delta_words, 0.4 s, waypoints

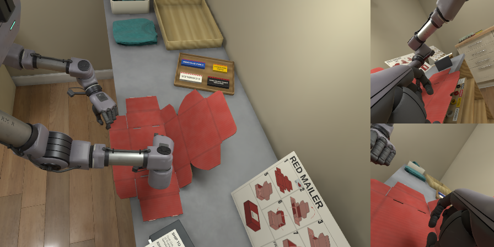R 5 944 569, -6 90 44, 9 -44 90, 0, tips 16 35 108, 22 58 110, 5 43 74, -11 40 66, -27 38 59. L -202 939 644, 21 85 -48, -64 50 59, 29, tips 16 -16 108, 24 -76 110, 5 -43 74, -11 -40 66, -27 -37 59. Base. Camera 986, 10 80 59, 99 -12 0

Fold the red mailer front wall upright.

R right 13 down 27 away 8 tipnear 1 ccw 3 open 1t500500500i500500500m500500500r500500499l500500500 L left 1 down 39 near 23 tipnear 4 ccw 4 tipright 5 open 1t500500500i500500500m500500500r500500500l500500500 B500500500
